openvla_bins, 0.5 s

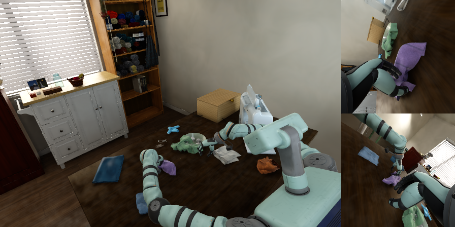R 186 223 1025, -11 86 50, -97 -20 12, 23, tips 12 21 104, 18 57 105, 4 57 105. L -80 319 1126, -20 76 62, -57 43 -70, 31, tips 12 -17 105, 17 -61 105, 3 -61 105. Base. Camera 845, -8 -88 -47

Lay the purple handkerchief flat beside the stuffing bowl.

128 128 128 128 128 128 73 128 128 128 128 128 128 128 128 128 120 142 137 128 128 128 101 128 128 128 128 128 128 128 128 128 128 128 128
